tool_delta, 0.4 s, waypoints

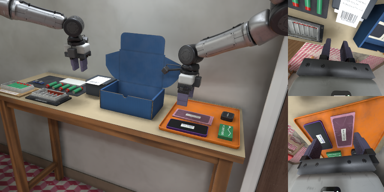R 181 316 788, 0 100 0, 40 0 92, 91. L -267 248 919, 4 99 12, 96 0 -29, 30. Base. Camera 1228, 2 37 93, 100 -5 0

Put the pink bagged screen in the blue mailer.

R452524515500499502500 L500500500 B500500500
